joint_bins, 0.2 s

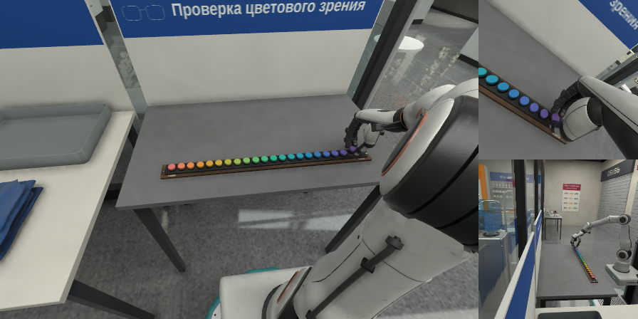R joints 49 4 111 28 53 -88, 504 -317 50, 4 0 -100, 100 0 4, 15, tips 21 47 177, 33 84 178, 8 83 178, -15 61 80, -31 59 72. Torso joints 318. Base. Camera 20 146 564, 67 -8 -73, -11 -99 0

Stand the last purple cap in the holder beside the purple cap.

128 129 130 131 125 126 0 128 128 128 128 128 128 128 128 128 128 128 128 128 128 128 128 128 128 128
